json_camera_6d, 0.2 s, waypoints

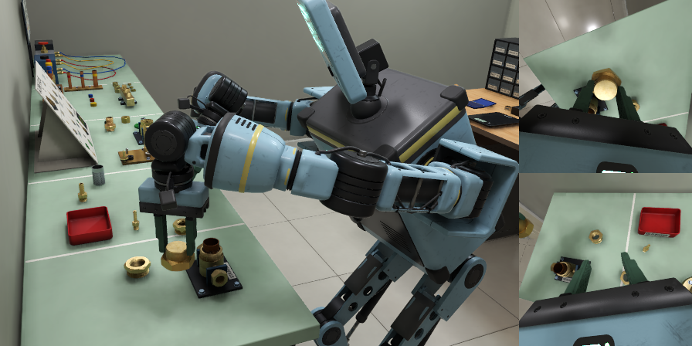R -178 -1 1165, -50 86 -11, -67 -31 67, 55. L -148 131 917, -2 92 39, -98 -8 15, 40. Base. Camera 655, 2 -92 -40
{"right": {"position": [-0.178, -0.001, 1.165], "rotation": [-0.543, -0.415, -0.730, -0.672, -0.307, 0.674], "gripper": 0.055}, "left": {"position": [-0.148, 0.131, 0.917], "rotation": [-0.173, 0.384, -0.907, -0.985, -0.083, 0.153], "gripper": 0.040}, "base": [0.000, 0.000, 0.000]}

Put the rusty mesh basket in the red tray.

{"right": {"position": [-0.117, 0.048, 1.114], "rotation": [-0.448, -0.359, -0.819, -0.797, -0.255, 0.547], "gripper": 0.056}, "left": {"position": [-0.158, 0.143, 0.888], "rotation": [-0.131, 0.380, -0.916, -0.991, -0.063, 0.116], "gripper": 0.028}, "base": [-0.001, 0.000, 0.000]}
